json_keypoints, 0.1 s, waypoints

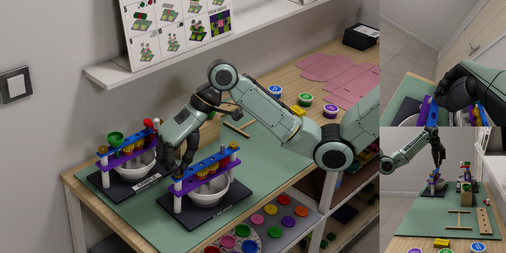R 611 272 180, 0 1 -100, 53 85 1, 6, tips 19 43 149, 31 67 149, 8 69 150, -13 48 80. Base. Camera 115 1134 1000, 39 -72 -57, -87 -49 3
{"arm": {"points": [611.1, 270.9, 300.2, 604.5, 260.8, 180.1, 618.4, 282.9, 180.3], "thumb": [18.9, 43.1, 148.9], "index": [30.7, 67.4, 149.0], "middle": [8.5, 69.3, 149.6], "ring": [-13.2, 48.5, 79.9]}, "base": [0.0, 0.0, 0.000]}

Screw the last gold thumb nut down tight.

{"arm": {"points": [611.0, 270.5, 293.7, 601.9, 260.3, 173.7, 621.0, 279.9, 173.7], "thumb": [18.9, 43.0, 148.9], "index": [31.3, 68.9, 150.2], "middle": [8.4, 68.7, 150.5], "ring": [-13.2, 48.5, 80.0]}}
